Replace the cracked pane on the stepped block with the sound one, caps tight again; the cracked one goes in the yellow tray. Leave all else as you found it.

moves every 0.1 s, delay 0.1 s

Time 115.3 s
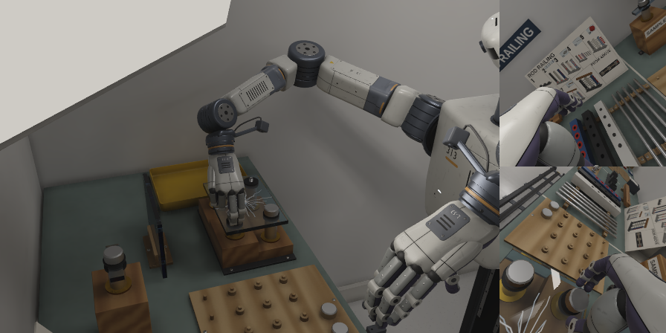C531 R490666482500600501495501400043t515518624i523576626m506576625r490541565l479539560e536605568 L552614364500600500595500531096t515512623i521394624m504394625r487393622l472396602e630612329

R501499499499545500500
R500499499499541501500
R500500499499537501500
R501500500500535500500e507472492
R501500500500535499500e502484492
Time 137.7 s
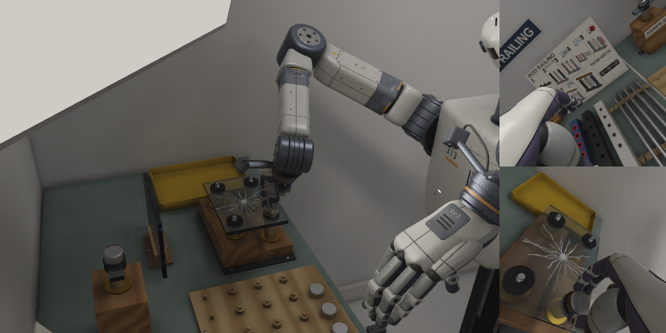C531 R512667489499600500478500598027t515525624i524566626m506569625r490540565l479539559e529589539 L552614364500600500595500531096t515512623i521394624m504394625r487393622l472396602e630612329

R500500500500459500500t501514497i498492498m500492498l501501497
R500499500500443500500m500493498r500500497
R500499500500438500500t500512497i499493498r500500497l501501497e516500542
R500500500500437500500t500514496i499492498
R500500500500437500500t500516496m500493498r500500497
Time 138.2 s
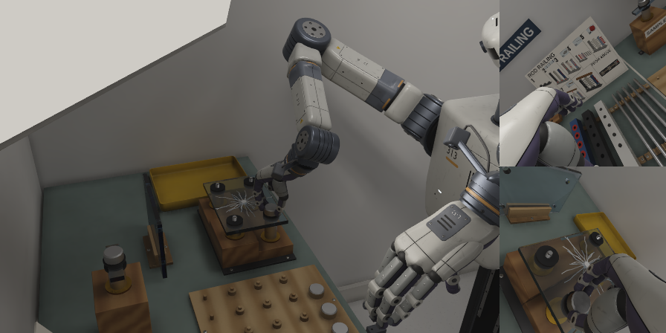C531 R512667489500600500413500549026t515525624i523565626m506568625r490540561l479540555e535588554 L552614364500600500595500530096t515512623i521394624m504394625r487393622l472396602e630612329

R500500500500438500500t500518495i499492498m500492498r500501497l500500498e527532566
R500499501500438500500l500500498
R500499501500442501500r500501497l500500498
R499500501499446501500
R499500501499449500500m500493497r500501498l500501498e526520529
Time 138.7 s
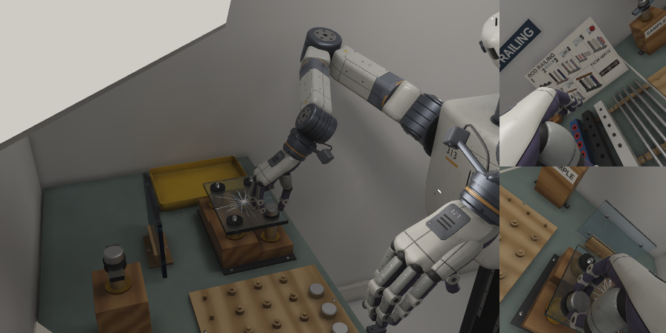C531 R512667489500600501411500455026t516525624i524565626m506568626r490541557l479540552e548603581 L552614364500600500595500531096t515512623i521394624m504394625r487393622l472396602e630612329

R499500501500453499500
R498500500500457500500
R498499500499459500500t499517495r499501499l500501500e502517506
R498499500499458500500e495522501
R498499500500457499500e488523495
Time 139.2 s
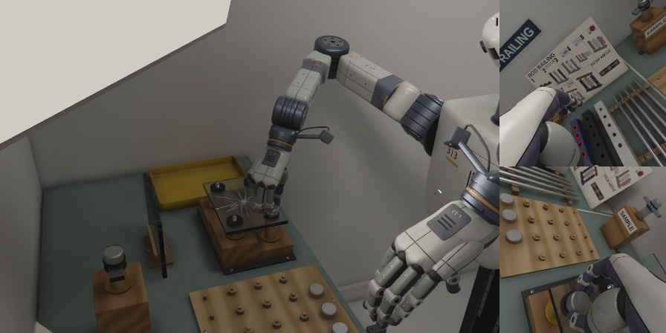C531 R512667489499600500464500407026t516525624i524566626m506567625r490542556l478542551e553611587 L552614364500600500595500530096t515512623i521394624m504394625r487393622l472396602e630612329

R497499500500454499500e482522489
R497500500500448499500
R498500499500442499500
R498499499500439499500
R498499498500437499500t497516495m500493498r500501500
